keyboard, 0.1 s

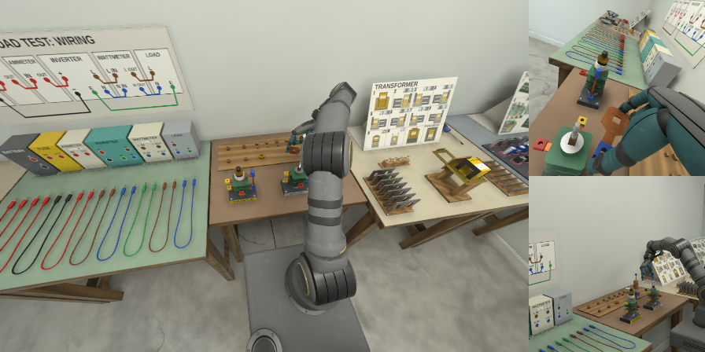R 125 446 464, -6 92 -38, -99 0 14, 47, tips 13 -1 105, 13 80 106, 6 38 53. Base. Head -10 52. Camera 613, 0 79 61, 100 0 0

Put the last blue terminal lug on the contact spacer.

> d4 s8 q3 x15
